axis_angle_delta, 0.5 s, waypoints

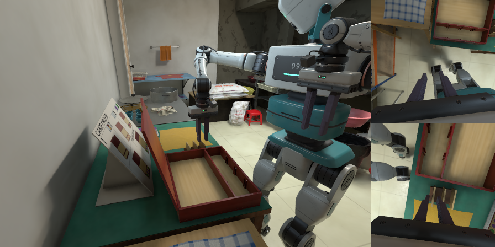R 396 -248 848, 0 0 -100, 98 -19 0, 24. L 270 160 1028, 0 0 -100, 0 -100 0, 40. Base. Camera 844 429 1260, -43 -82 -38, -88 48 -2

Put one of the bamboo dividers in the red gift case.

right position: 0.0 0.0 -2.7; rotation: 0.33 -0.94 0.13 0.1
left position: 0.0 0.0 0.0
